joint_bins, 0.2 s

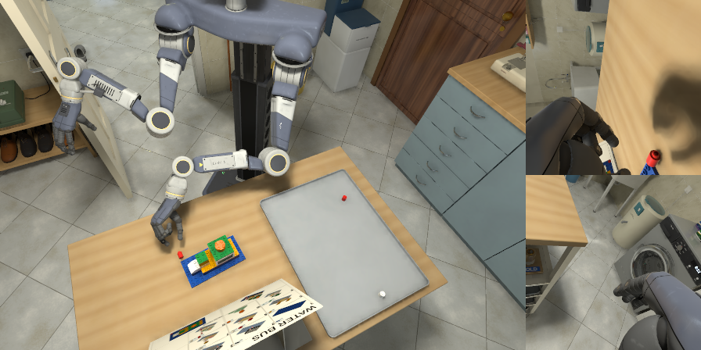R joints -8 64 64 103 -28 -108 -67, 470 -401 1041, 0 0 -100, 100 0 0, 96, tips 15 -12 123, 21 106 124, 4 106 125, -13 107 122, -28 104 102. L joints 4 49 -62 71 -7 -67 5, 643 31 930, 46 55 -69, -77 64 0, 15, tips 15 -25 124, 15 -68 125, 6 -43 74, -10 -40 66, -21 -39 60. Torso joints 619. Base. Camera 912 404 1845, -55 -18 -82, -36 93 4

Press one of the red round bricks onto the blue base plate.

128 128 128 128 128 128 128 255 128 128 128 128 128 128 128 128 128 128 128 128 128 128 128 129 127 128 126 127 131 129 40 128 128 128 128 128 128 128 128 128 128 128 128 128 128 128 128 128 128 128
